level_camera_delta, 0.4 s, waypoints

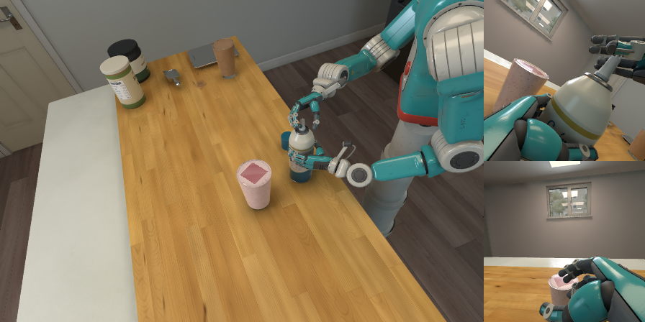R 87 504 504, -9 47 -88, -96 -27 -4, 34, tips 10 9 82, 14 53 83, 2 53 82, -8 37 75, -17 51 72. L 87 597 526, -36 1 93, 93 3 36, 60, tips 14 -2 83, 15 -71 79, 4 -71 82, -8 -72 80, -19 -70 66. Camera 769, -10 77 63, 99 13 0

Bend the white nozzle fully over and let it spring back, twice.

R519500507500500500499t500500500i500500499m500499500r499509504l500504500 L500502498500500499485t500452486i498518502m499519500r500505501l500501501
